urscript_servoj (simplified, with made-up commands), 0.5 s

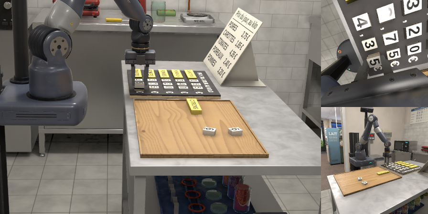R joints -34 34 107 0 39 -56, 365 210 47, 0 0 -100, 100 1 0, 35. Torso joints 534. Base. Camera 267 -1739 594, 9 95 -31, 100 -8 4
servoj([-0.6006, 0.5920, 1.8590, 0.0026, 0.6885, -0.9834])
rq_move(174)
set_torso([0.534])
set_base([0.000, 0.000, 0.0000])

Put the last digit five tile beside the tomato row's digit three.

servoj([-0.5994, 0.6058, 1.8609, 0.0024, 0.6730, -0.9848])
rq_move(195)
set_base([0.000, 0.000, 0.0002])
